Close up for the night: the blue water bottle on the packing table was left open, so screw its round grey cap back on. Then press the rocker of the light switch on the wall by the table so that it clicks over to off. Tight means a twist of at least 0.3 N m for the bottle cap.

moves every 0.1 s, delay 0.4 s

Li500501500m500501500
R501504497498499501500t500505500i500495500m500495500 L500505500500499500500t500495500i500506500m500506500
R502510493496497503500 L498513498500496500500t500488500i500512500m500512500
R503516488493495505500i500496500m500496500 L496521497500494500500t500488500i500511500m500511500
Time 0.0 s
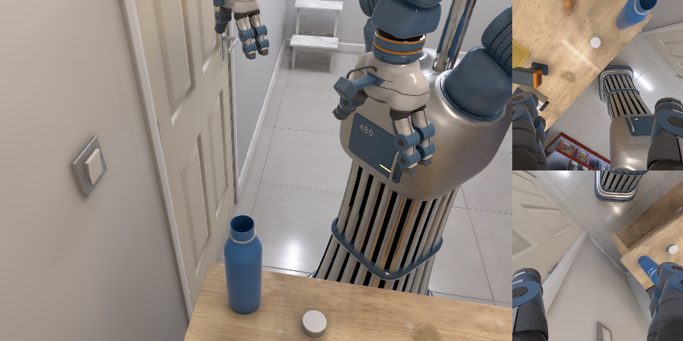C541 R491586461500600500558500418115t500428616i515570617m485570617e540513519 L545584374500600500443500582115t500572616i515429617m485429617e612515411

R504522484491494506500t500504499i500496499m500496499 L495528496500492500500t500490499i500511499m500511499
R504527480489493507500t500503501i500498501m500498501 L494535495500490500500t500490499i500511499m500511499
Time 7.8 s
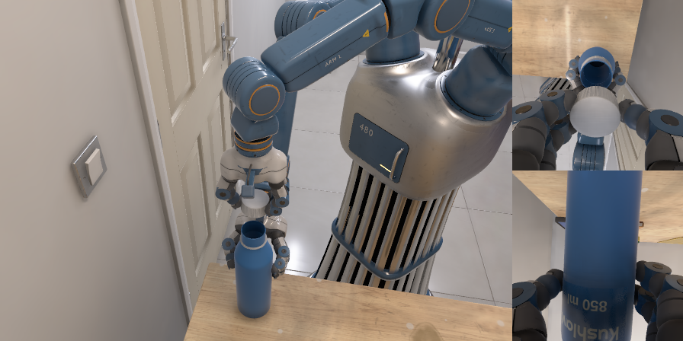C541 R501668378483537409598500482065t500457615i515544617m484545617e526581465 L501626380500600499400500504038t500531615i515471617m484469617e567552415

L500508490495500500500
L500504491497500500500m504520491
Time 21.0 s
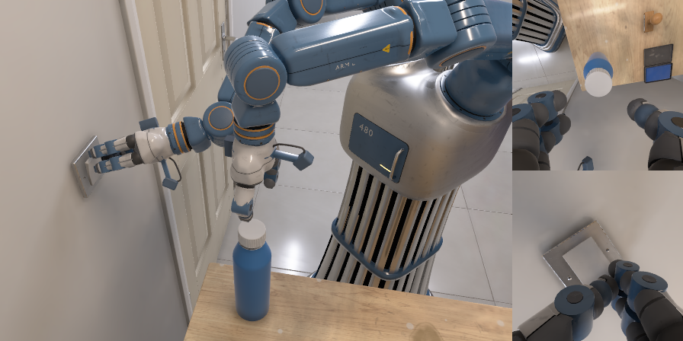C541 R434619400404521479504439421000t500508608i513519619m484519620e521572470 L501616374500600500470500404061t500543615i515459617m485459617e573558402

Rm500503498
hold
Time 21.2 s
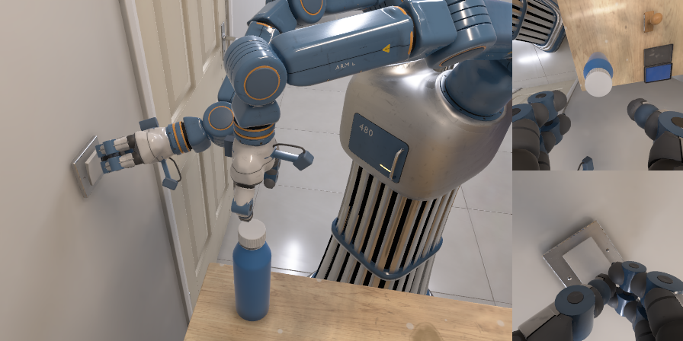C541 R434619400404521479504439421000t500503612i515521604m485521604e521572470 L501616374500600500470500404061t500543615i515459617m485459617e573558402

R496500498
R491500496
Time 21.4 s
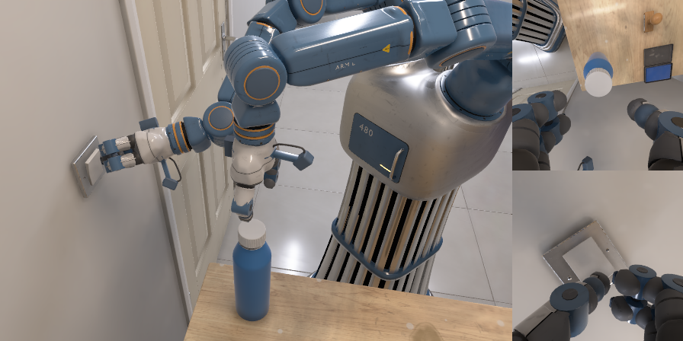C541 R434619400404521479504439421003t500500614i515526596m485526596e521572470 L501616374500600500470500404061t500543615i515459617m485459617e573558402

R491500497
R492500500
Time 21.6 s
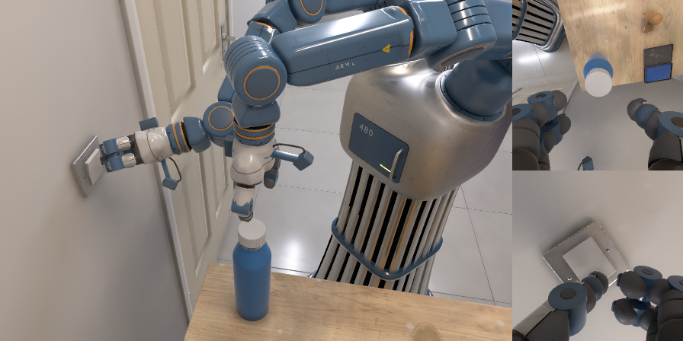C541 R434619400404521479504439421005t500499614i515528596m485527595e521572470 L501616374500600500470500404061t500543615i515459617m485459617e573558402

R492499502t500500501
R494500502
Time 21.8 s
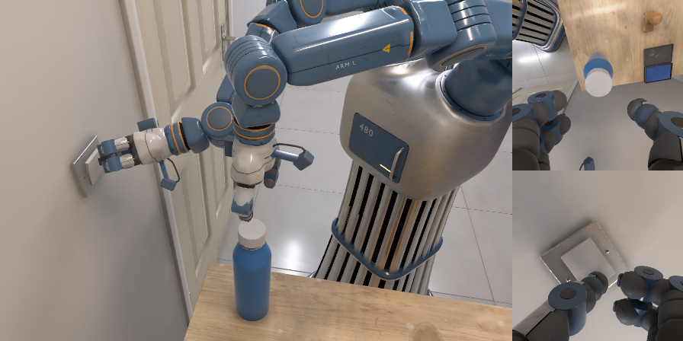C541 R432619399404521479504439421006t500499614i515528596m485528595e522575469 L501616374500600500470500404061t500543615i515459617m485459617e573558402

R494499502
R495499502t500496502
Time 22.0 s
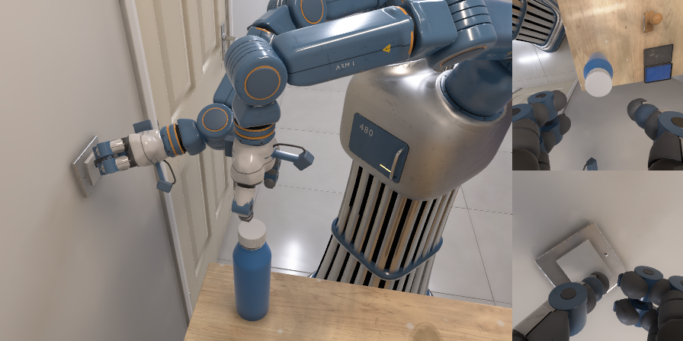C541 R431620398404521479504439421005t500501613i515528596m485528595e522577469 L501616374500600500470500404061t500543615i515459617m485459617e573558402

R503499501t500496503
R514499499t500495503
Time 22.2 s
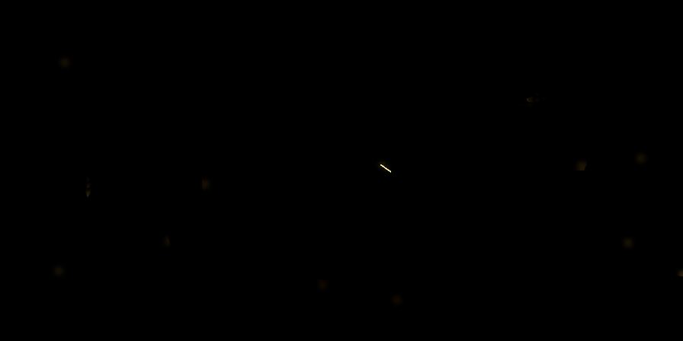C541 R431620398405521479504439421003t500503612i515528596m485528595e522578469 L501616374500600500470500404061t500543615i515459617m485459617e573558402

R530499495t500496503
R540498492t500499501
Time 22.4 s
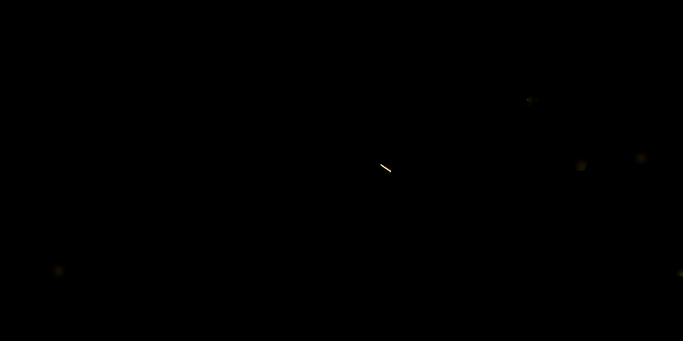C541 R431620398405521479504439421002t500503612i515528596m485528595e522578469 L501616374500600500470500404061t500543615i515459617m485459617e573558402

R537499494
R527500495e504490499
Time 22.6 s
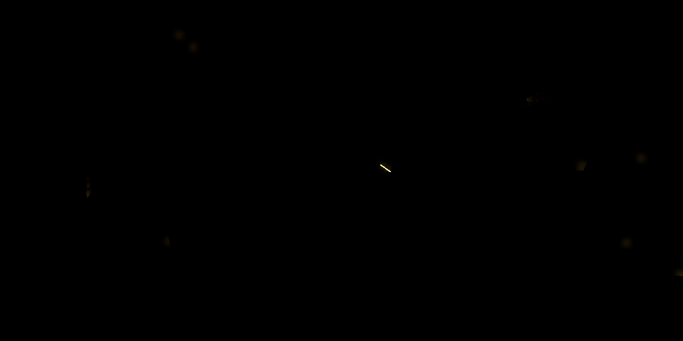C541 R433620398404521479504439421005t500500614i515528596m485528595e522575469 L501616374500600500470500404061t500543615i515459617m485459617e573558402

R513500498
R504500500
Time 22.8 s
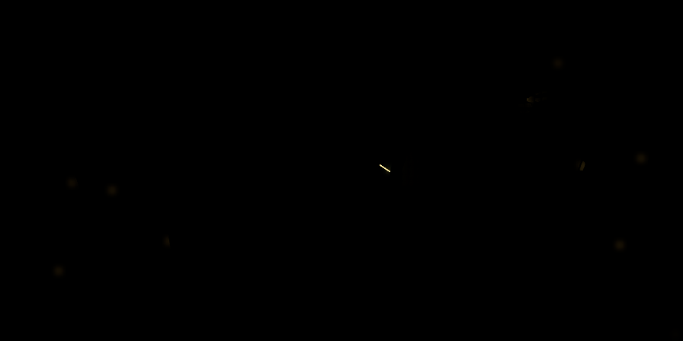C541 R442619397404521479504439421007t500498615i515528596m485528595e524570468 L501616374500600500470500404061t500543615i515459617m485459617e573558402

hold
hold
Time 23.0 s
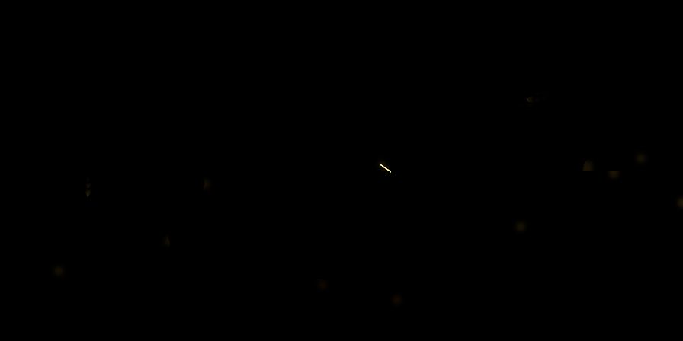C541 R448619396404521479504439421007t500499615i515528596m485528595e524567468 L501616374500600500470500404061t500543615i515459617m485459617e573558402

hold
hold
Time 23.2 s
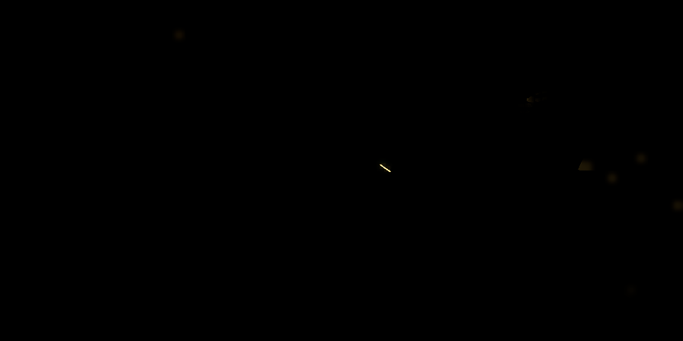C541 R449620396404521479504439421007t500499615i515528596m485528595e525567468 L501616374500600500470500404061t500543615i515459617m485459617e573558402

hold
hold
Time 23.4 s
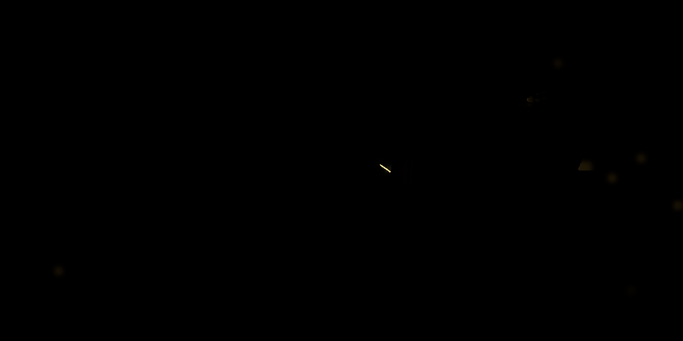C541 R449619395404521479504439421007t500499615i515528596m485528595e525567468 L501616374500600500470500404061t500543615i515459617m485459617e573558402

hold
hold
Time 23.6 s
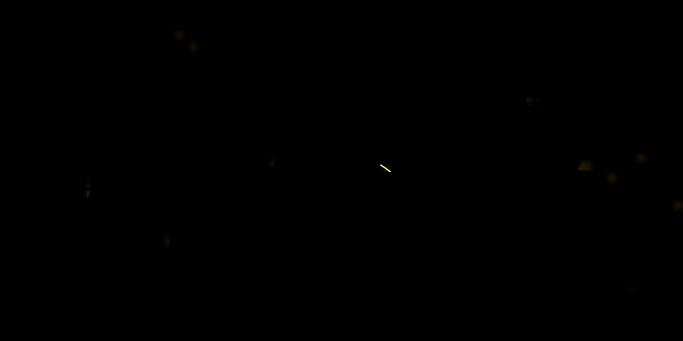C541 R449619395404521479504439421007t500499615i515528596m485528595e525567468 L501616374500600500470500404061t500543615i515459617m485459617e573558402

hold
hold
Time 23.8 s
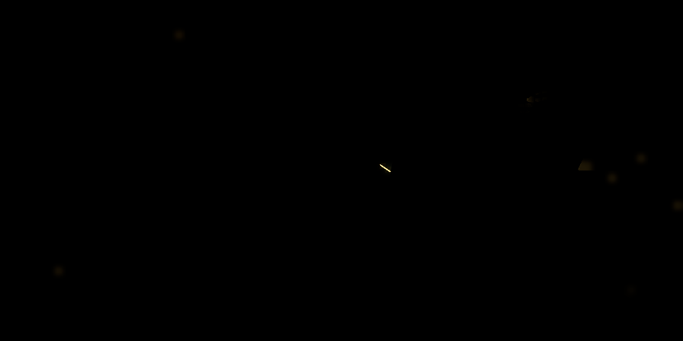C541 R449620395404521479504439421007t500499615i515528596m485528595e525567468 L501616374500600500470500404061t500543615i515459617m485459617e573558402

hold
hold
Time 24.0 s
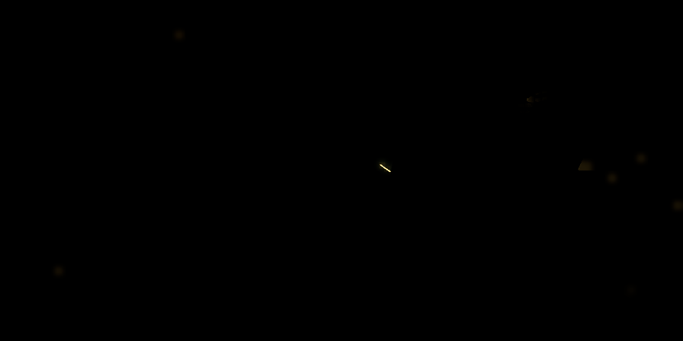C541 R449619395404521479504439421007t500499615i515528596m485528595e525567468 L501616374500600500470500404061t500543615i515459617m485459617e573558402

hold
hold
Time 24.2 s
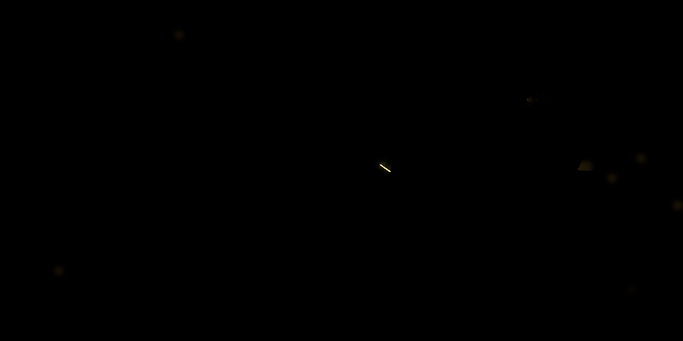C541 R449620395404521479504439421007t500499615i515528596m485528595e525567468 L501616374500600500470500404061t500543615i515459617m485459617e573558402

hold
hold
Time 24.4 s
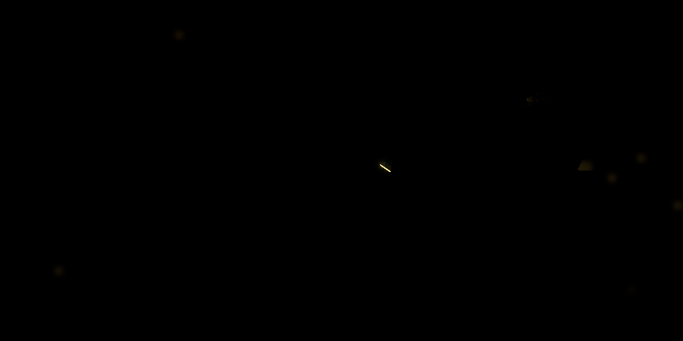C541 R449620395404521479504439421007t500499615i515528596m485528595e525567468 L501616374500600500470500404061t500543615i515459617m485459617e573558402

done
